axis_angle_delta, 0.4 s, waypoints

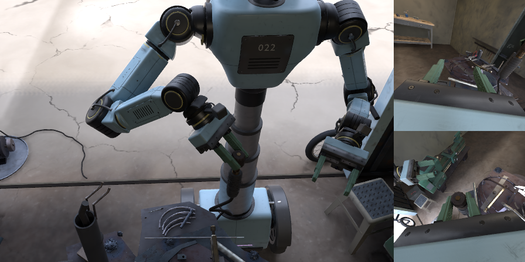R 399 -102 341, 44 63 -64, 82 -57 0, 30. L 422 135 261, 83 -54 -10, -54 -84 2, 70. Camera 909 -221 989, -68 3 -73, 4 100 0

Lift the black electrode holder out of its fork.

right position: 1.8 11.6 -3.0; rotation: 0.07 -0.02 1.00 9.9; gripper: 0.0
left position: -2.7 0.7 -5.7; rotation: 0.19 -0.04 0.98 5.4
